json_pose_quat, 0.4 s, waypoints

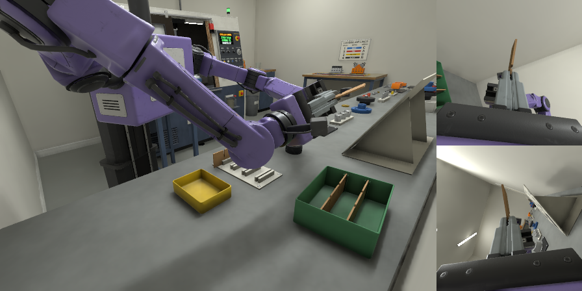R 596 -82 1100, 58 78 25, 49 -9 -87, 2. L 604 -36 1100, 26 -93 24, -49 9 87, 2. Base. Camera 574 -590 1196, -39 84 -38, 91 41 -3
{"right": {"position": [0.596, -0.082, 1.100], "rotation": [0.673, -0.612, 0.054, -0.413], "gripper": 0.002}, "left": {"position": [0.604, -0.036, 1.100], "rotation": [0.735, 0.613, -0.058, 0.284], "gripper": 0.002}, "base": [0.000, 0.000, 0.000]}

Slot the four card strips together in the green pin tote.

{"right": {"position": [0.595, -0.084, 1.100], "rotation": [0.673, -0.611, 0.053, -0.413], "gripper": 0.000}, "left": {"position": [0.605, -0.034, 1.100], "rotation": [0.734, 0.614, -0.058, 0.284], "gripper": 0.024}, "base": [-0.001, 0.000, -0.001]}
